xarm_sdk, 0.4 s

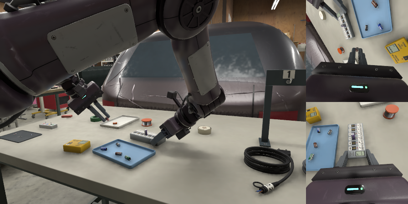R 585 -283 19, 19 72 -67, 97 -26 0, 55. L 531 -96 101, 50 -36 -79, -56 57 -61, 9. Camera -19 -510 275, 91 37 -19, 37 -93 -3
right.set_servo_cartesian([585.0, -282.5, 19.3, 179.7, -48.0, 75.4])
right.set_gripper_position(423)
left.set_servo_cartesian([530.6, -95.7, 101.4, -142.4, 4.9, -131.9])
left.set_gripper_position(69)

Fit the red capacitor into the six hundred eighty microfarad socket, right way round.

right.set_servo_cartesian([584.9, -281.9, 18.3, 179.9, -48.1, 75.3])
right.set_gripper_position(345)
left.set_servo_cartesian([552.8, -164.4, 107.2, -147.2, -22.0, -115.5])
left.set_gripper_position(0)
